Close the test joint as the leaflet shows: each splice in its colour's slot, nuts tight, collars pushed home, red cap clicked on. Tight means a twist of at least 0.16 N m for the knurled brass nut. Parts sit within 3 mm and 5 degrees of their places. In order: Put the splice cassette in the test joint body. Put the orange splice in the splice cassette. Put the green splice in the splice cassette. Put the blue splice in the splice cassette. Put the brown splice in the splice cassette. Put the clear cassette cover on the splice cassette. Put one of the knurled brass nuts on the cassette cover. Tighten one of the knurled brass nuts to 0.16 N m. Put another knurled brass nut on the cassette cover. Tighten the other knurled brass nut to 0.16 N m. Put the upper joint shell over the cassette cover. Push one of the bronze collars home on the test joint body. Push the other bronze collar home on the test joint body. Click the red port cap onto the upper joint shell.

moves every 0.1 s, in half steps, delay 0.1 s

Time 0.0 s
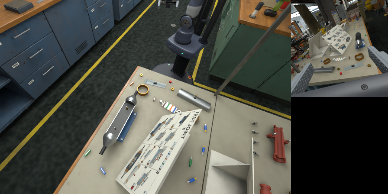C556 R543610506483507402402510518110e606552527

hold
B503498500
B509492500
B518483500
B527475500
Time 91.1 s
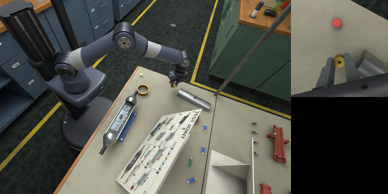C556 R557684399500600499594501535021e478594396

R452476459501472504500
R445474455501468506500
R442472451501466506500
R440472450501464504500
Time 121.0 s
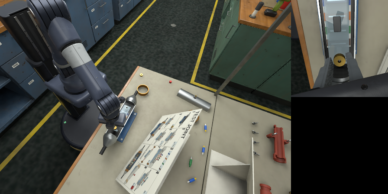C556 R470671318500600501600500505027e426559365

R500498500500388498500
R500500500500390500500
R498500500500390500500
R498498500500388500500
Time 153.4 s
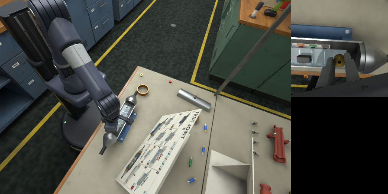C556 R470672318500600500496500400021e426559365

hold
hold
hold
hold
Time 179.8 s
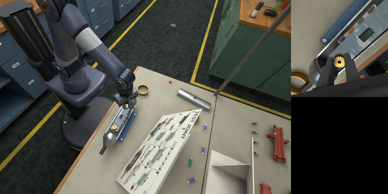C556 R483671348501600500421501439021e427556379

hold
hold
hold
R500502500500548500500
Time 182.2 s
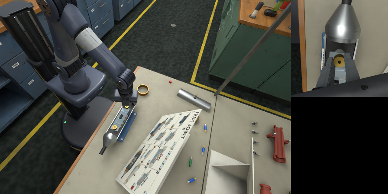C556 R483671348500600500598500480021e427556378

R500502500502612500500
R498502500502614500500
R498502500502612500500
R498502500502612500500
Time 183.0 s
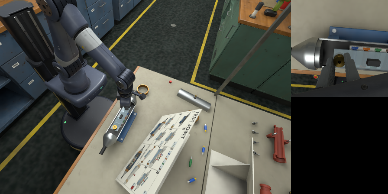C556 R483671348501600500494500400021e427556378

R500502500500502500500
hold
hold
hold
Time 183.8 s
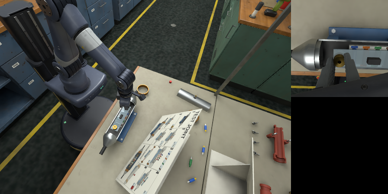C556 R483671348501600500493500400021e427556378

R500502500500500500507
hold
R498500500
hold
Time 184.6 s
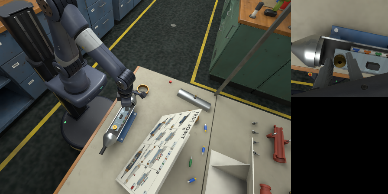C556 R483671348500600500529500404028e428556378

R498500500500390498500
R498498500500388498500
R500498500500388500500
R500500500500388500500
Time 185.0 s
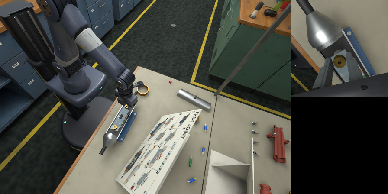C556 R483671348501600500590499457028e428556378

R498500500500390500500
R498498498500388500500
R498498498500388500500
R498500500500390498500
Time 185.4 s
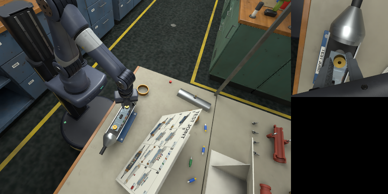C556 R483671348500600501592499538028e428556378

R498500500500390498500
R500498500500388500500
R500498500498388500500
R498500500498390500500
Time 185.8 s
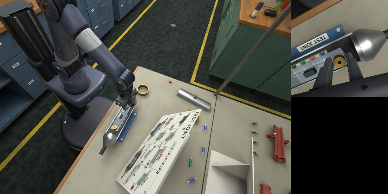C556 R483671348501600501534499594028e428556378

R498500500500388500500
R500498500500390500500
R498498498500390498500
R498498498500388498500
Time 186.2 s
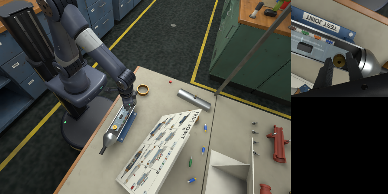C556 R483671348500600500453500588028e427556378

R498500500500388500500
R500500500500388500500
R500498500500390498500
R498498498500390498500
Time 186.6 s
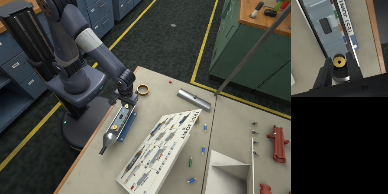C556 R483671348500600501403500525028e428556378

R498498500498388500500
R498500500498388500500
R500500500500416498500
R498500498500464498500
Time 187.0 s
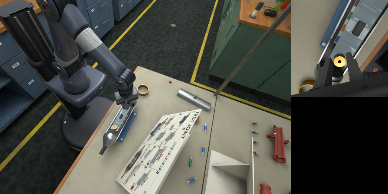C556 R483671348500600500416500446028e427556378

R498498500
R500498500500500500486
hold
hold
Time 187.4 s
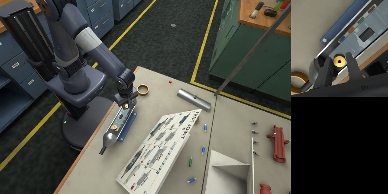C556 R483671348501600500421501439022e427556379

hold
R500500500500502500500
R500500500500530500500
R500500500500574500490
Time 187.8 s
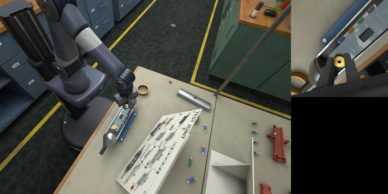C556 R483671348501600500419501442021e427556379

R498500500502602500500
R498500500502610500500
R498500500502612502500
R498500500502612502500
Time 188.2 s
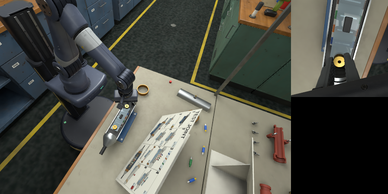C556 R483671348501600500401501513021e427556379

R498500500502612500500
R498500500500610500500
R498500500502610502500
R498500500502610502500
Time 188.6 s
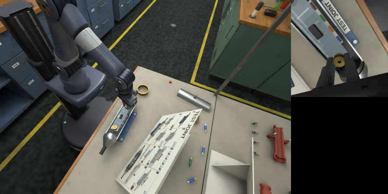C556 R483671348501600500443500582021e427556379

R498500500502610502500
R498500500502612500500
R498500500502612500500
R498500500502612502500
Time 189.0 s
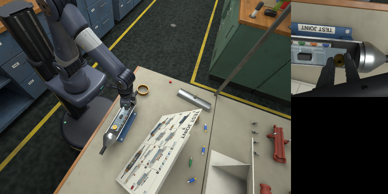C556 R483671348501600500523500597021e427556379

R498500500502610500500
R498500500502610500500
R498500500502612500500
R498500500502610500500
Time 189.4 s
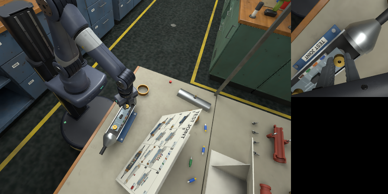C556 R483671348501600500587499549021e427556378

R498500500502612500500
R498500500502612500500
R498500500502610500500
R500500500502612500500
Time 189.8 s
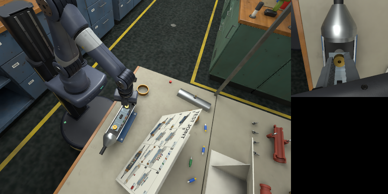C556 R483671348501600500595500468021e427556378

R500500500502610500500
R500500500502612500500
R500500500502612500500
R500500500502612500500
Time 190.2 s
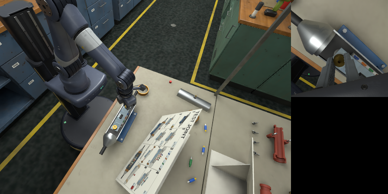C556 R483671348501600500540500408021e427556378

R500500500500582500500
R500500500500536500500
hold
hold
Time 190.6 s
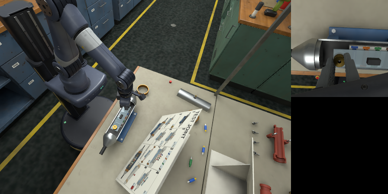C556 R483671348501600500493500400021e427556378

hold
hold
hold
hold
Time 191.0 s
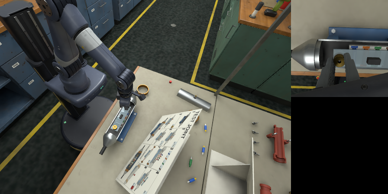C556 R483671348501600500493500400021e427556379

R500500500502500500510
R500500500502500500507
hold
hold
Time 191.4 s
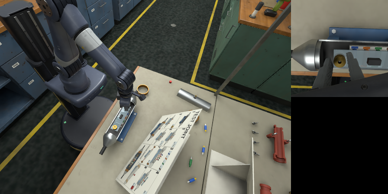C556 R483671348501600501493501400028e428556378

R498498500500490500500
R498498500498450500500
R498500500498408500500
R498500500500390500500
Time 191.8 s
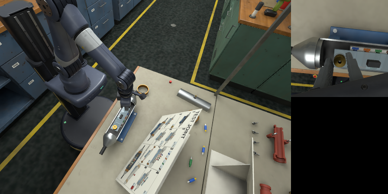C556 R483671348501600500518500402028e428556378

R498500498500390500500
R498498498500388498500
R498498500500388498500
R500498500500390500500
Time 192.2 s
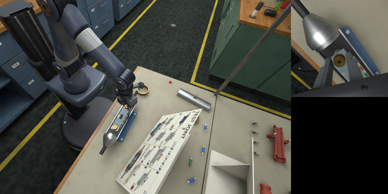C556 R483671348501600500585499448028e427556379

R500500500500390500500
R500500500500388500500
R498500500500390500500
R498498500500388500500
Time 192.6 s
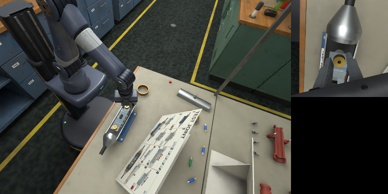C556 R483671348501600501596499528028e428556378

R498498498500388500500
R498500498500388498500
R498500500500390498500
R498498500498390500500
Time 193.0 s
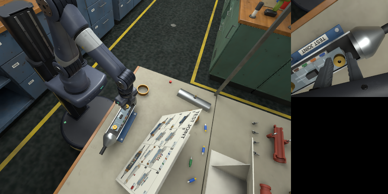C556 R483671348501600501544499590028e427556378

R500498500498388500500
R500500500500390500500
R498500500500390500500
R498500498500388498500
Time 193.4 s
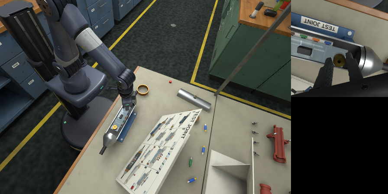C556 R483671348500600501462500593028e428556378

R500498500500390498500
R500498500500388500500
R498498500500390500500
R498500498500390498500
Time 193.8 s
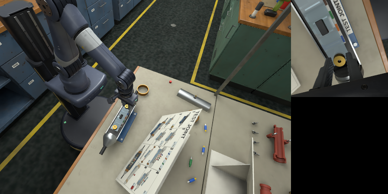C556 R483671348500600501406500534028e427556378

R498500498500388498500
R498500500498390500500
R500498500498400500500
R500498500500440500500
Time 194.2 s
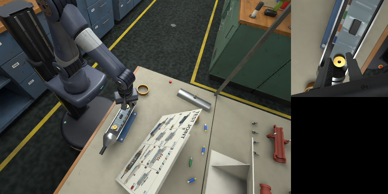C556 R483671348500600500411500454028e427556378

hold
hold
R498500500500500498486
hold
